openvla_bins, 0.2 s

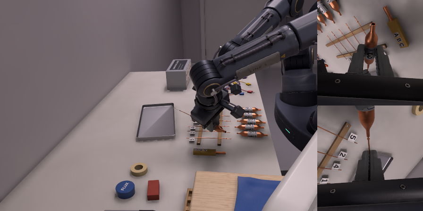R 121 32 938, -48 84 25, -73 -22 -65, 1. L 164 58 865, 22 55 81, -69 67 -27, 18. Camera 517, -9 -91 -40

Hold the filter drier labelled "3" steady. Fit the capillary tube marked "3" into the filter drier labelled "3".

129 129 126 128 128 128 1 128 128 128 128 128 128 1
